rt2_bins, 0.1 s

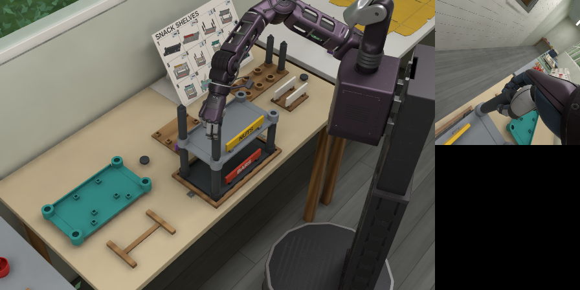R 413 219 298, -1 0 -100, 4 100 0, 21, tips 12 21 104, 20 56 105, 5 55 105, -9 36 47, -18 35 43. Base. Camera 29 1295 1405, 23 -66 -71, -94 -34 1

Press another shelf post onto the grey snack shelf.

0 128 128 128 128 128 128 235 128 128 128 128 128 128 128 128 128 128 128 128 128 128 128 128 128 128
